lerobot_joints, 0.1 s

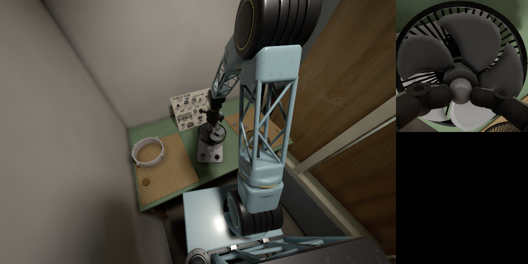R joints 0 25 0 123 -2 30 35, 597 -9 981, 2 -2 -100, 83 -56 3, 19, tips 0 -23 158, 30 101 174, 0 19 160, -30 97 176. Torso joints 555. Base. Camera 14 191 1700, 61 -10 -78, -16 -99 0
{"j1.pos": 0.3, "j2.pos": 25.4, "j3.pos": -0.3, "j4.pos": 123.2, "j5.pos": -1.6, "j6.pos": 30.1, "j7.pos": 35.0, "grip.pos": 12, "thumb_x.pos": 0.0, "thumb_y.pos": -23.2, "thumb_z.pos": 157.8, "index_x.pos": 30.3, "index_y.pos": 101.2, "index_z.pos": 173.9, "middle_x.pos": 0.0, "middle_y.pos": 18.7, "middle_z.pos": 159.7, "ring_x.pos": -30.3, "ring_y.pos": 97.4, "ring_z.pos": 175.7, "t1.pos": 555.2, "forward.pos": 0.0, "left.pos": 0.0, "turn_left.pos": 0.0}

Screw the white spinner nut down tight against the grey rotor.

{"j1.pos": -6.6, "j2.pos": 26.0, "j3.pos": -8.0, "j4.pos": 122.6, "j5.pos": 3.2, "j6.pos": 31.0, "j7.pos": 56.4, "grip.pos": 3, "thumb_x.pos": 0.0, "thumb_y.pos": -14.3, "thumb_z.pos": 153.8, "index_x.pos": 30.3, "index_y.pos": 99.2, "index_z.pos": 174.9, "middle_x.pos": 0.0, "middle_y.pos": 5.7, "middle_z.pos": 153.8, "ring_x.pos": -30.3, "ring_y.pos": 97.0, "ring_z.pos": 175.9, "t1.pos": 555.1, "forward.pos": 0.2, "left.pos": 0.0, "turn_left.pos": 0.0}
